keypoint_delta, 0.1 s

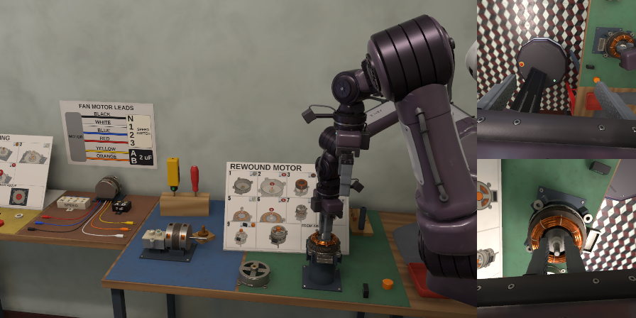R 256 645 1129, 0 100 0, 21 0 -98, 21. L 236 380 901, 0 100 0, 19 0 98, 110. Base. Camera 1606, 0 35 94, 100 0 0

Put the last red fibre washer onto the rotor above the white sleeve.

R500491500498500508501500493 L500500500 B500500500
